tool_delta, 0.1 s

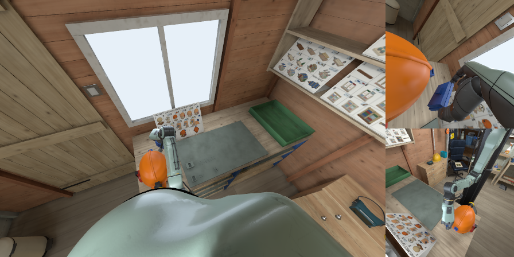R -237 797 505, 10 97 21, -91 0 41, 50, tips 19 10 149, 20 104 150, 8 54 76, -14 52 68. Base. Head -36 52. Camera 1027, 0 78 62, 100 0 0

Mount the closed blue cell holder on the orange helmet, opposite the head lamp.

R505523495495506478485t501526497i502474498m500500500r500500500 B500500500 E501500
